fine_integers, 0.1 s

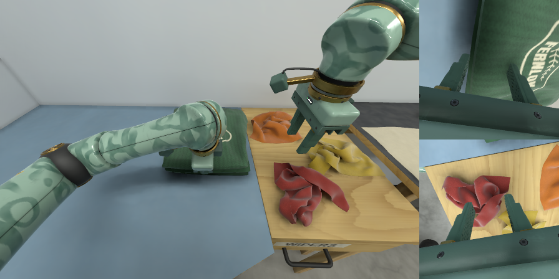R 466 -203 1010, 10 -1 -99, 99 5 10, 46. L 501 14 892, 37 -1 -93, 93 -2 37, 58. Base. Head 0 43. Camera 205 0 1252, 73 0 -68, 0 -100 0
46621,-20316,100985,21104,22122,955,4636,50096,1390,89179,20308,19913,3765,5790,0,0,0,10,7509

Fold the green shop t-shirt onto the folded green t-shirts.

46207,-20330,100931,21991,21491,821,4636,50050,1381,88122,20282,19927,3770,5790,3,-18,1,31,7517
